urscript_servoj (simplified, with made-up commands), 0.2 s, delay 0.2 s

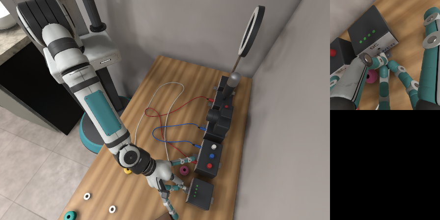R joints -3 53 83 82 24 74, 817 149 50, 56 44 -70, -55 -42 -72, 6, tips 0 -9 144, 97 -32 141, 9 8 146, -9 8 146, -104 -34 137. Torso joints 661. Camera 868 65 719, -46 27 -85, 51 86 -1
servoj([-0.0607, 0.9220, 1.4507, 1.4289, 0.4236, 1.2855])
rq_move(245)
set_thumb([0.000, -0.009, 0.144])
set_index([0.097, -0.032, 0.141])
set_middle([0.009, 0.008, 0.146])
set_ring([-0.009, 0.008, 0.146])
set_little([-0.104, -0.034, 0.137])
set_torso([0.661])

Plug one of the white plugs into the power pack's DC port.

servoj([-0.0650, 0.9403, 1.4264, 1.4589, 0.4308, 1.2541])
rq_move(255)
set_thumb([0.000, -0.008, 0.145])
set_middle([0.005, 0.007, 0.145])
set_ring([-0.005, 0.007, 0.145])
